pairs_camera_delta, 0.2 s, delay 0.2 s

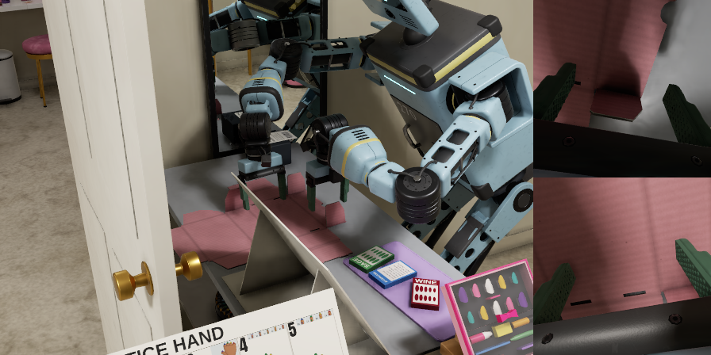R -5 61 1759, 12 95 30, -88 24 -40, 100. L 161 63 1707, 1 88 47, 89 -23 40, 88. Base. Camera 875, -3 -90 -44

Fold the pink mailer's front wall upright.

R: position x=-3 y=+37 z=+12 rotation rx=-0.1 ry=+0.0 rz=+0.3 | L: position x=+17 y=+26 z=-22 rotation rx=-2.0 ry=+0.6 rz=-1.0 | base forward=+0 left=+0 turn_left=+0.0
